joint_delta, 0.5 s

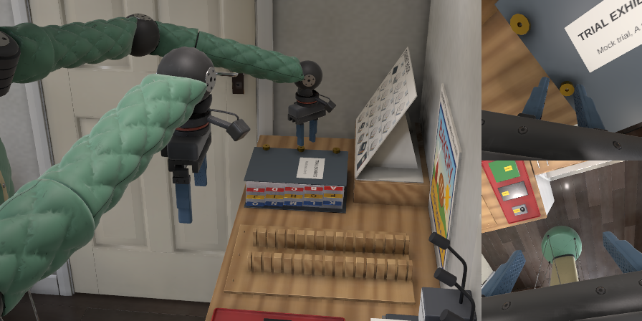R joints 97 48 -82 123 -79 98 -104, 624 -145 488, 0 0 -100, 0 -100 0, 110. L joints 65 70 -81 61 89 -73 -56, 744 863 118, 0 1 -100, -72 -69 -1, 36. Torso joints 816. Base. Camera 869 -1155 1081, -14 88 -46, 99 15 -2

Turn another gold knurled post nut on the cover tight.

R499499499495499500496500 L438624487662519563743500 B500500500
